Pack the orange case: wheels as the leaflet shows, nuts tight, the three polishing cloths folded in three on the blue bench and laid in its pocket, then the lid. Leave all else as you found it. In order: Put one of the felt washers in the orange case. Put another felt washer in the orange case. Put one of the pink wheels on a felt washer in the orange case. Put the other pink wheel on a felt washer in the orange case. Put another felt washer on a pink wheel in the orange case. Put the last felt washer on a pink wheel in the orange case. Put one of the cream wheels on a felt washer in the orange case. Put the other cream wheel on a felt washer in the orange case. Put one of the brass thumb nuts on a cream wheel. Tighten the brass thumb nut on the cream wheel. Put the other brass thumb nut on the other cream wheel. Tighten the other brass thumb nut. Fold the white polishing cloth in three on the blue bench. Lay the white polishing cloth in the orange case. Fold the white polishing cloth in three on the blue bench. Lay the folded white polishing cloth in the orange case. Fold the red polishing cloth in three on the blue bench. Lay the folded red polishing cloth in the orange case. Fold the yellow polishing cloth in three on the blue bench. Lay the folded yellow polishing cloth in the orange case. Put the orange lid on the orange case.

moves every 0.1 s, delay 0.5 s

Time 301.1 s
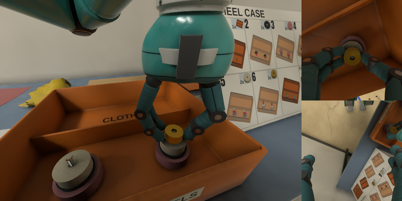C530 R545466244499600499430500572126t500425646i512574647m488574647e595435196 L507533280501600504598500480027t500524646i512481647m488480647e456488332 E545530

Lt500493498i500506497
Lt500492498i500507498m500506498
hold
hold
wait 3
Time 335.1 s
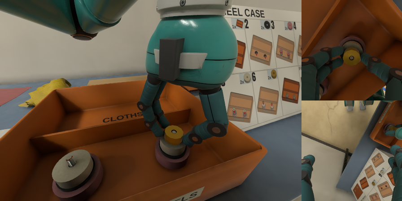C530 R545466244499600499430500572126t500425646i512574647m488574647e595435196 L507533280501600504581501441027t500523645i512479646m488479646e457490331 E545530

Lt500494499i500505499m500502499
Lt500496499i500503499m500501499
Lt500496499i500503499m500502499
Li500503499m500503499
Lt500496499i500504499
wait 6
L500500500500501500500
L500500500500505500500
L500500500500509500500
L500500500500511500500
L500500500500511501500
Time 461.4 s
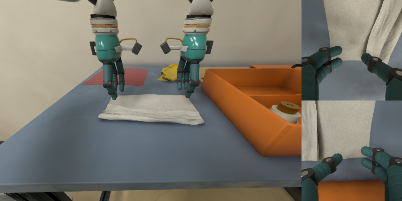C532 R521537325500600499498501600032t500475645i512524647m488524647e580463282 L469536323500600497503497400033t500525645i512476646m488476646e409473281 E500532

R499500497499500500500 L500500499
R499500493 L500501496
R498501488 L500501493
R498501484 L500502491
R498501481e507496497 L500502490
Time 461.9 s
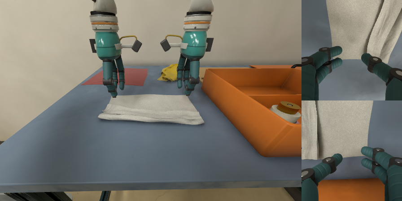C532 R521536326500600499497501600032t500475645i512524647m488524647e580463282 L469536324500600497503497400033t500525645i512476646m488476646e409473281 E500532

R498501481499500500500e507496497 L499502490499500500500
R498501482e506498498 L499503492
R498503482e506500498 L500506493
R498506485499500500500e505501498 L500506494
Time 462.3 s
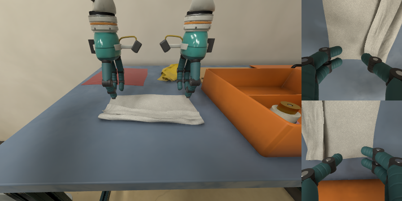C532 R521536322500600498497502600032t500475645i512524647m488524647e581463282 L469536321500600497503497400033t500525645i512476646m488476646e408473280 E500532

R499509488 L500506495
R499510492 L500507497
R500507496 L501505499
R500504499
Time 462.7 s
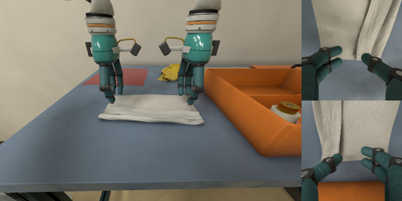C532 R520537313500600498497502600032t500475645i512524647m488524647e584462281 L469537317500600496502496400033t500525645i512476646m488476646e406474279 E500532

hold
hold
hold
R500501500 L500502500
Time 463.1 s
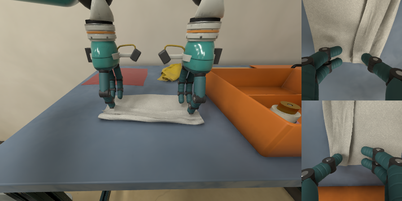C532 R519540309500600497497503600032t500475645i512524647m488524647e585463281 L469540316500600496502496400033t500525645i512476646m488476646e405475279 E500532

R500504500 L500505499
R500507500 L500506499
R500507500 L500506500
R500506500 L500506501
R500505500 L499505500
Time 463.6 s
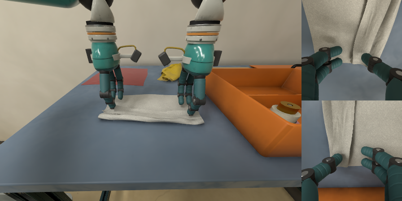C532 R519541309500600497497503600032t500475645i512524647m488524647e585463281 L469540316500600496503496400033t500525645i512476646m488476646e405475279 E500532

R500504500 L499504500
R500503500 L500503500
R500503500 Lt500497500i500502500m500502500
Lt500493498i500505499m500505499
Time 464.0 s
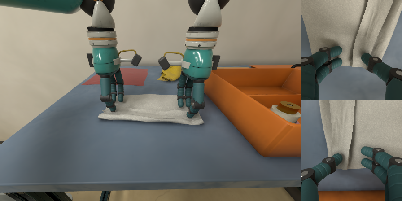C532 R519544308500600497497503600032t500475645i512524647m488524647e585465281 L469543315500600496503496400033t500525645i512476646m488476646e405477279 E500532

Ri500501500 Lt500492498i500506499m500506499
R500502500
Ri500501501 Lt500498500i500502500m500502500
R500501500i500501501 Lt500501501i500500501m500500501
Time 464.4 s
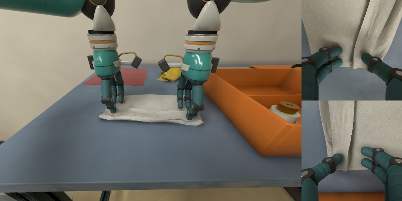C532 R519544309500600497497503600031t500475645i512523646m488524646e585466281 L469544316500600497502497400032t500525645i512476646m488476646e405477279 E500532

Lm500499501
Ri500502501m500500501 Lt500502501i500499501
hold
hold
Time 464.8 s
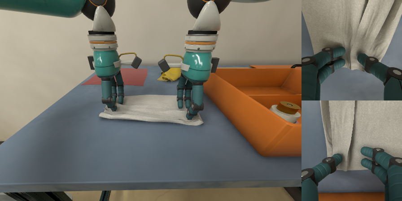C532 R519544309500600497497503600031t500475645i512523646m488524646e585466281 L469544316500600497502497400019t500518643i512482645m488482645e405477279 E500532

Rt500490501i500511501m500510501 Lt500504501i500497501m500496501
Rt500479500i500522500m500522500 Lt500513502i500488502m500487502
R500501500501500500500t500473499i500529499m500528499 L499502499500500501500t500522502i500478502m500478502
Rt500484499i500527498m500526498 L499502500501500501500t500523501i500476501m500476501
R501502501501500500500t500496500i500519498m500519498 Lt500520499i500477500m500477500
Ri500511498 L499503501501500500500t500514498i500481499m500482499
Rt500503500i500504499m500504499 L499503500t500504499i500486499m500486499
R499501500i500494501m500499500 Lt500499500i500491499
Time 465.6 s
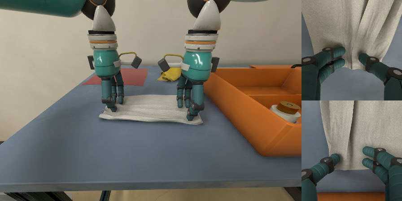C532 R519544309500600497497503600055t500462646i512535647m488534647e585465281 L469544316500600497502497400031t500525645i512478646m488477646e405477279 E500532

Rt500501500i500488502m500492501 Li500498500m500498500
R500502500i500488501m500489501 Lt500491500i500509501m500509501
Ri500489501m500490501 L500502500t500484499i500517500m500517500
R501503499500500500500i500490501m500493501 Lt500499500i500504501m500504501
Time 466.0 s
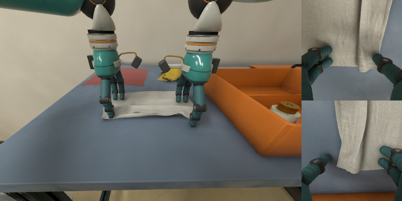C532 R519545309500600499497501600086t500453646i512556645m488556645e585466281 L469544316500600499502499400074t500547645i512456646m488456646e405477279 E500532

Ri500492501m500495501 L500503499t500493499i500509500m500509500
Rm500496501 Lt500488498i500512499m500512499
Ri500495501 Lt500490499i500510500m500510500
R500503499m500497501
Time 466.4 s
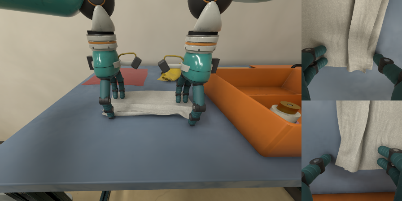C532 R519545309500600499497501600079t500455645i512551646m488551646e585465281 L469544316500600499502499400078t500545645i512450646m488450646e405477279 E500532

Ri500497501 Lt500498501i500504501m500504501
Ri500498500m500498500 L500502499t500499501
Lt500500501
R501503499i500499500
